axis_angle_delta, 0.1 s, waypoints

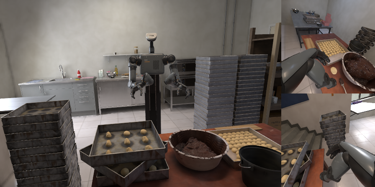R 604 -149 346, 72 9 -68, -8 -97 -22, 58, tips 17 10 124, 27 84 125, 6 84 125, -16 84 121. L 641 260 346, 70 -20 -69, -8 -98 20, 58, tips 17 -9 124, 27 -84 125, 6 -84 125, -16 -85 121. Base. Camera 2115 -19 722, -97 -6 -23, -5 100 -4

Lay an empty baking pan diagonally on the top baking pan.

right position: 0.2 0.1 -0.2; rotation: -0.63 0.64 -0.43 0.5; gripper: 5.8; thumb: 0.0 0.0 0.0; index: 0.0 0.0 0.0; middle: 0.0 -0.1 0.0; ring: 0.0 0.0 0.0
left position: 0.3 0.2 0.0; rotation: -0.47 0.86 -0.19 0.1; gripper: 5.8; thumb: 0.0 0.0 0.0; index: 0.0 -0.1 0.0; middle: 0.0 0.0 0.0; ring: 0.0 0.0 0.0
base: -1.6 0.0 -1.9
